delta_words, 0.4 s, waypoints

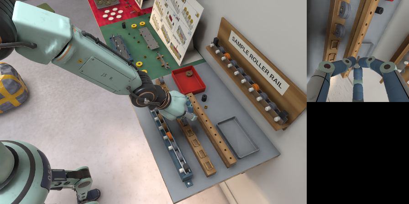R 95 634 400, 60 78 17, 78 -62 12, 8, tips 0 -12 147, 8 5 145, -12 7 147. Base. Camera 778, -4 81 58, 100 5 0

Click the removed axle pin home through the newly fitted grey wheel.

R left 53 up 2 near 55 tipaway 22 cw 8 tipright 11 close 8t499509495i493496496m512490493 B500500500
